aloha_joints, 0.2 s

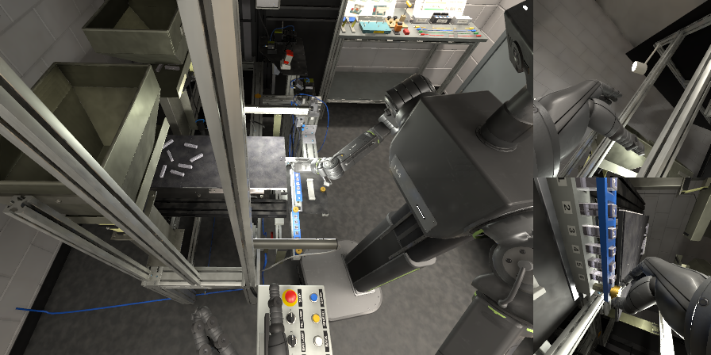R joints -40 30 -12 114 -51 -60 36, 263 -390 914, 1 -77 -64, 100 2 0, 7, tips 11 25 104, 13 53 104, 6 36 54, -8 33 49, -18 34 44. L joints 30 35 0 109 103 -34 32, 548 194 1457, 15 -98 13, -88 -19 -43, 81, tips 13 10 103, 18 -89 104, 3 -89 105, -11 -90 102, -24 -88 86. Torso joints 937. Base. Camera 533 235 1793, -11 -55 -83, -99 17 2
[0.521, 0.613, -0.008, 1.900, 1.789, -0.590, 0.565, 1.00, 0.013, 0.010, 0.103, 0.018, -0.089, 0.104, 0.003, -0.089, 0.105, -0.011, -0.090, 0.102, -0.024, -0.088, 0.086, -0.693, 0.527, -0.201, 1.986, -0.883, -1.049, 0.634, 0.09, 0.011, 0.025, 0.104, 0.013, 0.053, 0.104, 0.006, 0.036, 0.054, -0.008, 0.033, 0.049, -0.018, 0.034, 0.044, 0.937, 0.000, 0.000, 0.000]

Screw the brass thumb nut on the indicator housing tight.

[0.518, 0.612, -0.004, 1.899, 1.793, -0.592, 0.560, 1.00, 0.013, 0.010, 0.103, 0.018, -0.089, 0.104, 0.003, -0.089, 0.105, -0.011, -0.090, 0.102, -0.024, -0.088, 0.086, -0.598, 0.393, -0.176, 1.960, -0.869, -1.214, 0.590, 0.00, 0.017, 0.058, 0.088, 0.019, 0.024, 0.089, 0.006, 0.037, 0.053, -0.008, 0.034, 0.047, -0.018, 0.034, 0.044, 0.937, 0.000, 0.000, 0.000]
